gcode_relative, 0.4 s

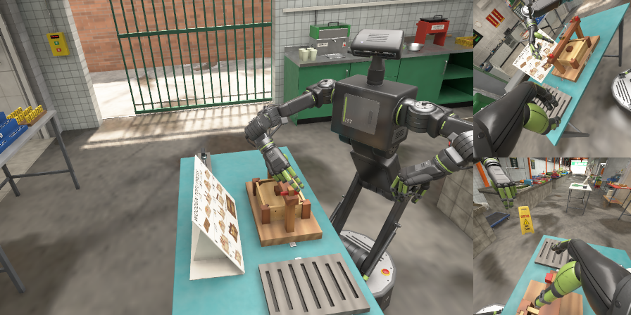R 528 49 271, -46 33 -83, 54 84 3, 96, tips 15 -12 123, 24 106 124, 6 106 125, -10 41 66, -21 39 60. L 403 381 310, 1 0 -100, -50 87 0, 19, tips 15 -30 125, 24 -64 126, 6 -64 125, -10 -41 66, -22 -39 59. Base. Camera 1233 695 903, -50 -71 -49, -80 60 -6

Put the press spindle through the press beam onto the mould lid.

T1 G91 G1 X1.2 Y-66.2 Z6.0 A-3.9 B-1.5 C-8.5 S59.3
T1 M100 (thumb) 0.0 17.1 0.8
T1 M100 (index) -0.1 -19.0 0.7
T1 M100 (middle) -0.1 -16.7 0.0
T2 G91 G1 X0.0 Y0.0 Z0.0 A0.0 B0.0 C0.0 S19.3
